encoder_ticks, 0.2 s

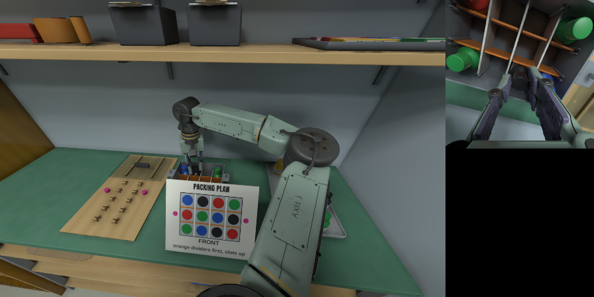R joints 32 106 -84 100 -73 93 -129, 695 171 85, 0 0 -100, -32 95 0, 27. Torso joints 602. Base. Camera 243 9 526, 80 9 -60, 11 -99 0
2412,3257,1089,3187,1218,3101,579,27,602,0,0,2048

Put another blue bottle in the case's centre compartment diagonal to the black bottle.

2412,3273,1109,3173,1237,3120,572,38,602,0,0,2048
